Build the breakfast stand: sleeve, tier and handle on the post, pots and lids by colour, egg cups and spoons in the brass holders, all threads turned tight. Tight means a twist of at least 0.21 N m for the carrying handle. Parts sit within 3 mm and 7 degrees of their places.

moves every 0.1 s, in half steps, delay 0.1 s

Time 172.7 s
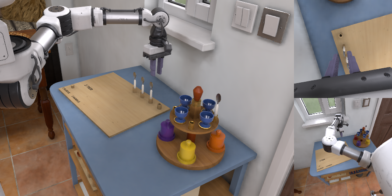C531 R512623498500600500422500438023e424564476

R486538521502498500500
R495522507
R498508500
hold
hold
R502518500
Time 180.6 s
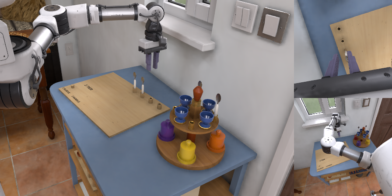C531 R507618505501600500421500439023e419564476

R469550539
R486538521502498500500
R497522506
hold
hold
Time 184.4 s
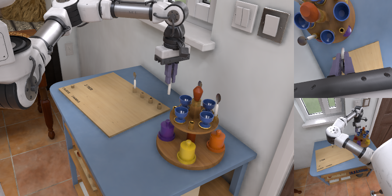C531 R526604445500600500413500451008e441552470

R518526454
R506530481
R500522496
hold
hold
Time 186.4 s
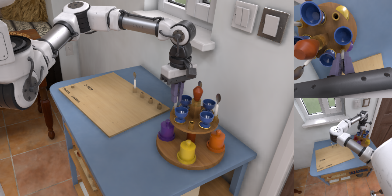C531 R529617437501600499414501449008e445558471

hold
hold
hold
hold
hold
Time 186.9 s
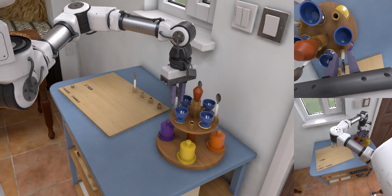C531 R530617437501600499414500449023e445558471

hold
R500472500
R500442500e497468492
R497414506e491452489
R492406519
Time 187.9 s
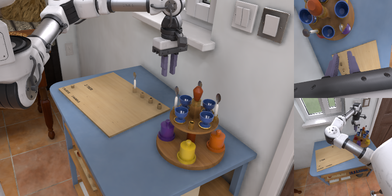C531 R520600458501600499416500446023e430552472

R455532606502496500500
R455532606502494500500
R455532604500494500500
R455532604500494500500e460520506
R455532606e464516503
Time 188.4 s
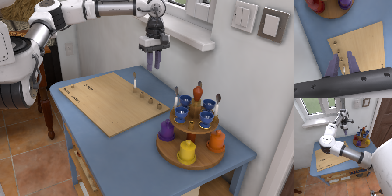C531 R508609485501600499418500442023e418559475

R455532604502496500500e474518504
R455534604502494502500e480522504
R455536604e486524503
R457540602500496500500e494528505
R462546590500496500500e498528504
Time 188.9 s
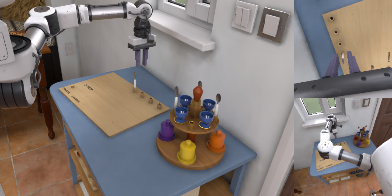C531 R496618513500600500421500439023e413565476

R469552575502494500500e500530504
R480548548e502524504
R490538525
R497520508
hold
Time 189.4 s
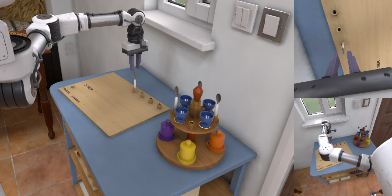C531 R491628524500600500422501437023e414570476

hold
hold
R502518500
R502538500500498500500
R500560498
R500566500500498500500
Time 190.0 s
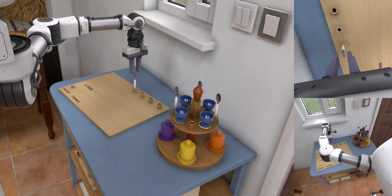C531 R492633524500600500423501436023e414572477

R500562500500498500500e500528500
R500548500500498500477e502518500
R500528500
R500514500
hold
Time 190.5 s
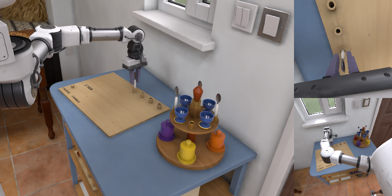C531 R491646524500600500424501436009e414579477

hold
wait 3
R500476500
R500448498
R500418482500502500500e492452499
R499406462500504500500
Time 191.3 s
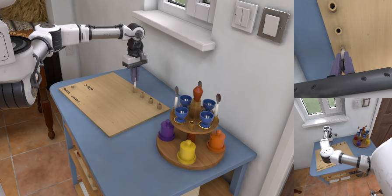C531 R491639524500600501424501436008e413574477

R498412436500504500500
R498430414500504500500
R499448398498506500500
R498458392498506500500e467470491
R498466388498504500500e471470491
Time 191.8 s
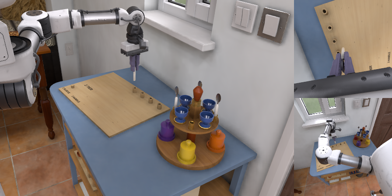C531 R491620503501600501421501439008e404564474

R500470386498504500500e481472492
R506474385498506500500
R512472388
R522472390498504500500
R530472391498506500500e538476501
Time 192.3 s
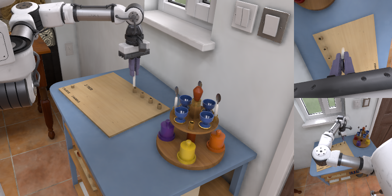C531 R493612474501600501418501442008e403558473

R541472394498506500500e552470499
R549472397500506500500e566472500
R558472402e580472497
R566472410500504500500e588472494
R573472415498506500500e597478489
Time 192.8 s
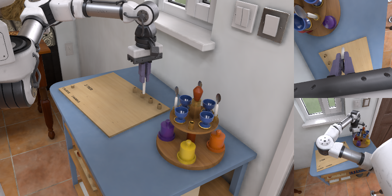C531 R505605448500600501416501446008e420551473

R579472419498506500500e601478483
R583476422500506500500e604480477
R586480424e604484471
R586490424500504498500e601490465
R584504426500506498500e597498461
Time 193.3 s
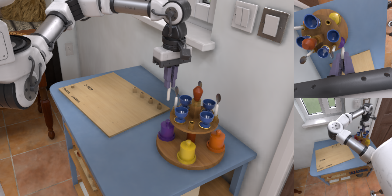C531 R527599427500600500414500450008e448546466

R571526439
R554544453500504498500
R530550475
R511542491
R500522498
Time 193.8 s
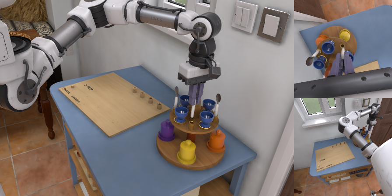C531 R541607415501600500412501453008e462551462

R498508500
hold
hold
R500502500500498500500
R500506500500494500500
R500510500500492500500
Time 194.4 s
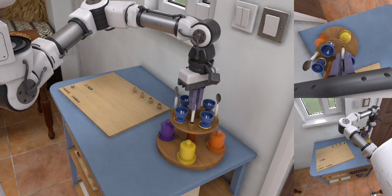C531 R541609415501600500412501452008e462552462

R500510500
R500510500
R500512500
R500512500
R500512500
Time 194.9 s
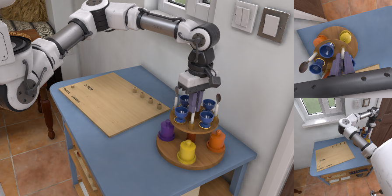C531 R541612415501600500414501449008e462553462

R500512500e500498500
R500512500
R500512500
R500512500
R500512500500500500515
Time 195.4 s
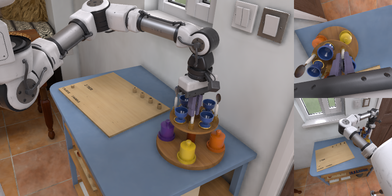C531 R541615415501600500414501449008e463554462

hold
hold
hold
hold
hold
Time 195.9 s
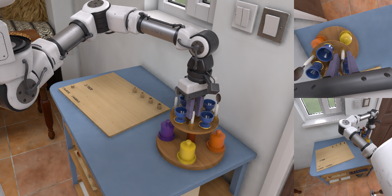C531 R541617415501600500414501449023e463554462

hold
hold
hold
R500474500
R500446500
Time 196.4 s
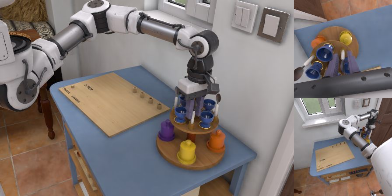C531 R541616415501600500414501449023e462553462

R500416500
R496402500e491452487
R477402494e479448490
R455416486e466454497
R426442479e449466509
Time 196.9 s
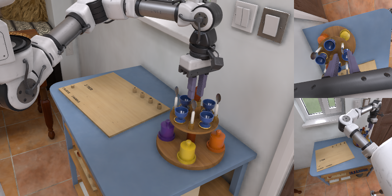C531 R538594414501600500414501449023e458542460

R405466472500500500537e437474516
R399482471e435480518
R407486472
R426490479
R446494485
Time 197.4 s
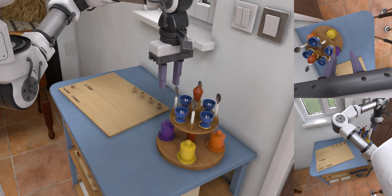C531 R515586407502600501414502449049e442537464

R471498491
R490500497
hold
hold
hold
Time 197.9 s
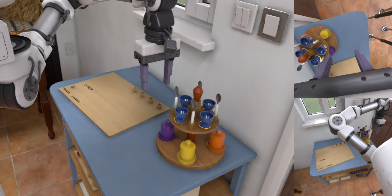C531 R509586406501600500414501449060e440537465

hold
hold
hold
hold
hold
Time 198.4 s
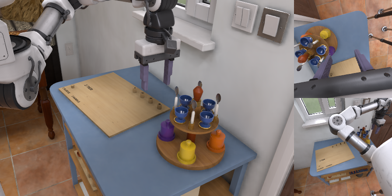C531 R509586406501600500414501449060e440537465

hold
hold
hold
hold
hold
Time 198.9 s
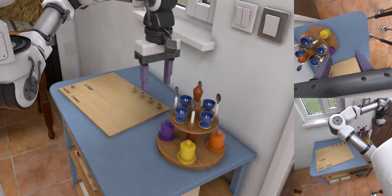C531 R510586406501600500414501449060e440537465

done
